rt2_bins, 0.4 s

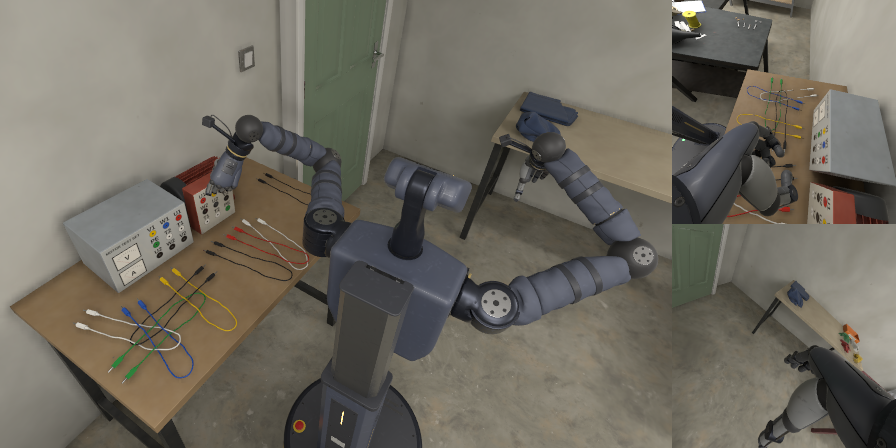R 506 -186 396, 0 0 -100, 100 0 0, 96, tips 15 -12 123, 21 106 124, 4 106 125, -13 107 122, -28 104 102. L 73 614 338, 14 65 -74, 85 31 43, 11, tips 18 -29 107, 18 -65 108, 6 -44 74, -10 -40 66, -21 -39 60. Base. Camera -623 -150 1107, 66 32 -68, 49 -87 7

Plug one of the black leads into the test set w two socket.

0 128 128 128 128 128 128 0 128 128 128 128 128 128 128 128 128 128 128 128 128 128 128 71 126 72 66 160 101 226 128 128 128 128 128 128 128 128 128 128 128 128 128 128 128 128 128 128
